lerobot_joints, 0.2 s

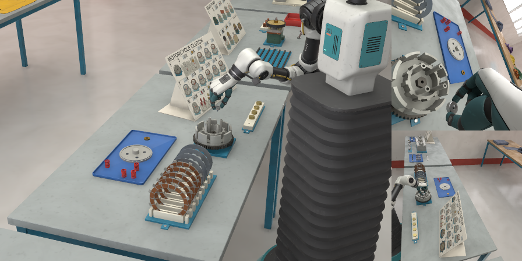R joints -21 23 137 1 -77 9, 329 -324 146, 4 -26 -97, 100 4 3, 9, tips 15 29 124, 16 62 125, 7 44 65, -10 42 58, -22 41 53. Torso joints 448. Base. Camera 1212 1390 1054, -37 -80 -47, -91 41 1
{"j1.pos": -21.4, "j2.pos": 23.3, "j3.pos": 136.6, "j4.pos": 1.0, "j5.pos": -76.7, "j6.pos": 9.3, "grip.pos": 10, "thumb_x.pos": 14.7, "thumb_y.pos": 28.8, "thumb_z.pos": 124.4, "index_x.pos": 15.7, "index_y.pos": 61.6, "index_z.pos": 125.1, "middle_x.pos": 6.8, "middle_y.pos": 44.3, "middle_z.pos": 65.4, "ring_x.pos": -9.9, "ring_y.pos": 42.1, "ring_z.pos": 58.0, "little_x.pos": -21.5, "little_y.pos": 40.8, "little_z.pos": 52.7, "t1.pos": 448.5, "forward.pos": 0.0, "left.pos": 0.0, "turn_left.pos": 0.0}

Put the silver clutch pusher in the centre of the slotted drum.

{"j1.pos": -19.4, "j2.pos": 27.5, "j3.pos": 137.2, "j4.pos": 11.3, "j5.pos": -75.6, "j6.pos": 3.8, "grip.pos": 0, "thumb_x.pos": 15.2, "thumb_y.pos": 38.3, "thumb_z.pos": 121.9, "index_x.pos": 16.7, "index_y.pos": 53.2, "index_z.pos": 122.1, "middle_x.pos": 6.8, "middle_y.pos": 44.3, "middle_z.pos": 63.9, "ring_x.pos": -10.0, "ring_y.pos": 42.5, "ring_z.pos": 57.4, "little_x.pos": -21.5, "little_y.pos": 41.8, "little_z.pos": 51.7, "t1.pos": 448.5, "forward.pos": 0.1, "left.pos": -0.1, "turn_left.pos": 0.0}
